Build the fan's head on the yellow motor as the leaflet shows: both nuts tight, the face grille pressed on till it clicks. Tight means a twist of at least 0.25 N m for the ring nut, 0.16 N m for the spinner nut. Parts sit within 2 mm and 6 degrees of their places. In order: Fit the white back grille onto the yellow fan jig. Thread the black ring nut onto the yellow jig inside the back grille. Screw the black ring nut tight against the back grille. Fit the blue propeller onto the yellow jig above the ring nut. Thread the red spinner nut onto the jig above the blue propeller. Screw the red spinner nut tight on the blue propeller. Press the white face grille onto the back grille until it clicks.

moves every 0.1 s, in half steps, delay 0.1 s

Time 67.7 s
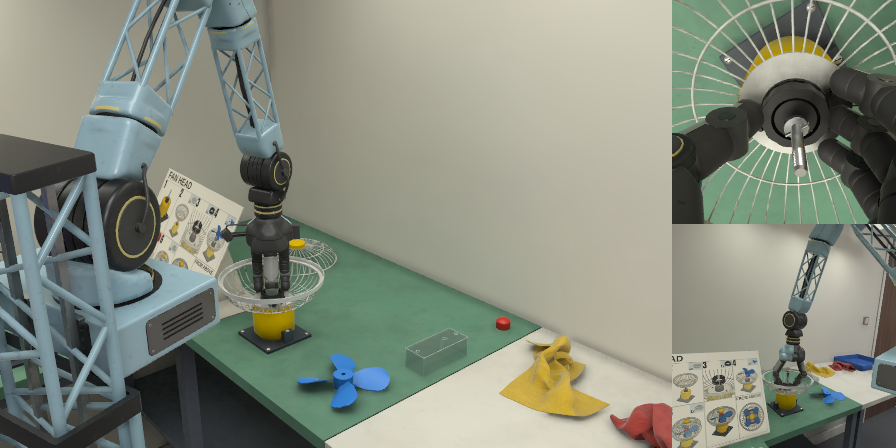C521 R462674606500600500494500600046t500473677i530540678m500543680r470540678e441497571

R500496513500538500500
R502496512500534500500
R502496512502532499500
R502496512502532499500
R502496512500534500500
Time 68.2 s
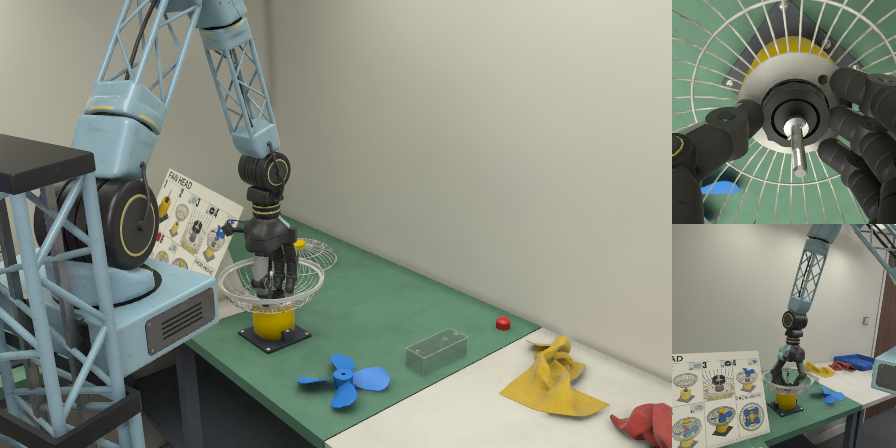C521 R461674606500600500529500596046t500473677i530540678m500543680r470540678e436497573

R504496512500534500500
R504496512500532500500
R504496512499532498500
R506496511500532497500
R506498511502526499500
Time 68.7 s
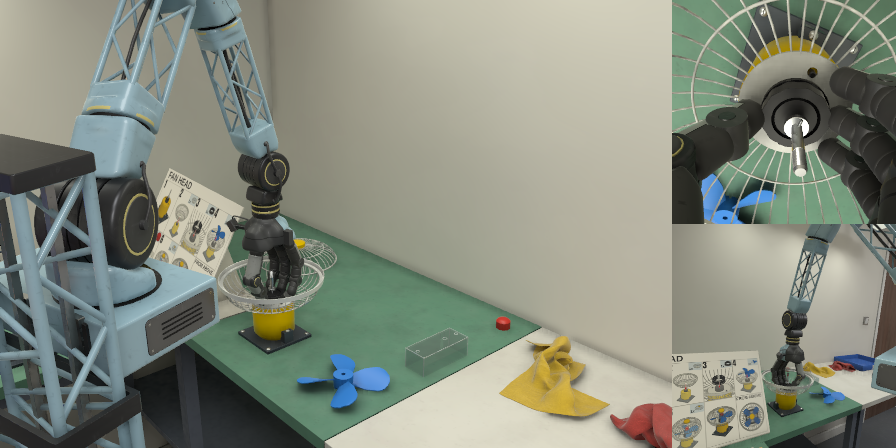C521 R460674606499600500556501583045t500474677i530540678m500542680r470540678e432498575

R508498509502518499500
R508496509500514500500
R508496509500514500500
R508498509502514499500
R508498509502514499500
